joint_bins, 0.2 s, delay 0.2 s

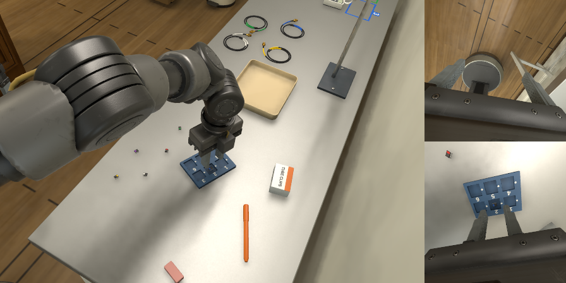R joints -65 143 13 63 -38 43 66, 588 -574 55, 0 0 -100, 83 -55 0, 31. L joints 124 -17 -137 83 -35 38 -164, 525 -50 110, 0 0 -100, 0 -100 0, 110. Torso joints 696. Camera 133 -671 715, 60 14 -79, 32 -94 8

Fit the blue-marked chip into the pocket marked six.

128 135 107 132 159 131 146 37 128 128 128 128 128 128 128 255 128
